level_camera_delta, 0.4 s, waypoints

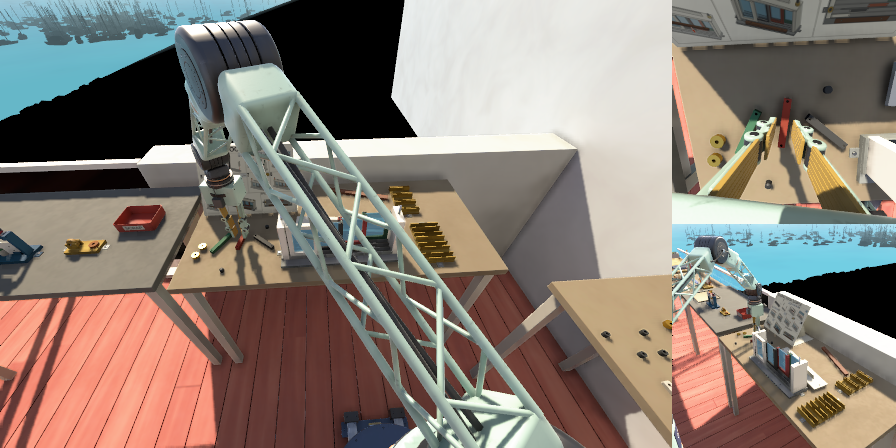R -387 728 722, 0 100 0, 99 0 -11, 32. Base. Camera 783, 0 69 72, 100 0 0

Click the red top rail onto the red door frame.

R501529501500499500500
